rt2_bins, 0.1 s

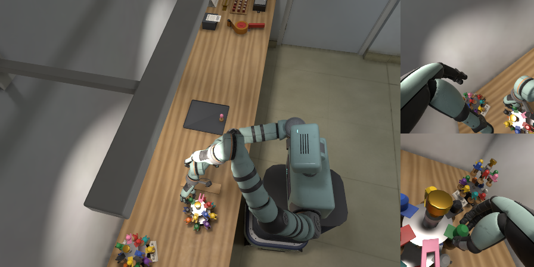R 566 128 219, -17 18 -97, 74 67 0, 21, tips 14 21 104, 19 55 106, 3 54 106. L 487 113 641, 0 0 -100, -100 0 0, 81, tips 13 10 103, 18 -89 104, 3 -90 105. Base. Camera 405 470 1498, 11 -49 -87, -99 -11 -6

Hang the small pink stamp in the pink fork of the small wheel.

0 128 127 128 128 128 128 150 128 127 128 128 130 128 128 131 128 128 128 128 128 128 128 0 128 128 128 128 128 128 128 128 128 128 128 128
